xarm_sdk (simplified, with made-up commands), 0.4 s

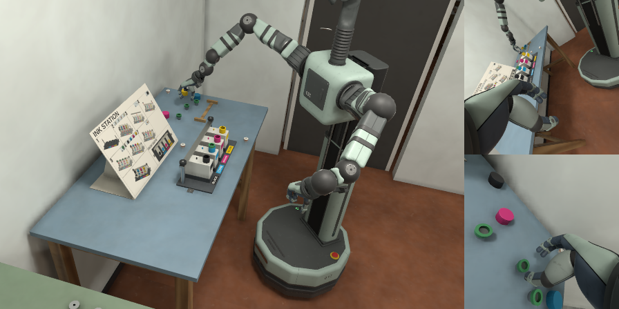R 483 -553 890, 0 0 -100, 71 -70 0, 42, tips 13 12 104, 20 67 106, 6 66 105, -8 34 55. L 453 428 1012, 0 0 -100, 0 100 0, 39, tips 13 -14 105, 20 -65 105, 5 -65 105, -8 -34 56. Base. Camera 1070 1144 1864, -37 -72 -59, -91 41 7
right.set_servo_cartesian([483.2, -553.1, 889.9, 180.0, 0.2, 45.2])
right.set_gripper_position(440)
right.move_thumb(12.6, 12.3, 104.2)
right.move_index(20.2, 66.8, 105.6)
right.move_middle(5.7, 66.5, 105.0)
right.move_ring(-8.4, 33.7, 55.0)
left.set_servo_cartesian([453.4, 428.0, 1011.6, 179.9, 0.2, 179.8])
left.set_gripper_position(407)
left.move_thumb(13.2, -13.8, 104.7)
left.move_index(19.7, -65.0, 105.3)
left.move_middle(5.3, -65.0, 105.1)
left.move_ring(-8.2, -33.6, 55.6)
base.move(0.0, 0.0, 0.0)

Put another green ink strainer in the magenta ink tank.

right.set_servo_cartesian([483.9, -553.1, 856.0, 180.0, -0.2, 45.2])
right.set_gripper_position(317)
right.move_thumb(12.6, 19.9, 104.2)
right.move_index(20.2, 59.2, 105.6)
right.move_middle(5.7, 59.9, 105.0)
right.move_ring(-8.4, 33.7, 55.1)
left.set_servo_cartesian([453.7, 427.8, 1011.5, 179.9, 0.1, 179.8])
left.set_gripper_position(403)
left.move_thumb(13.4, -13.7, 104.6)
left.move_index(19.7, -65.5, 105.3)
left.move_middle(5.1, -65.1, 105.2)
left.move_ring(-8.2, -33.6, 55.7)
base.move(0.0, -0.1, 0.0)
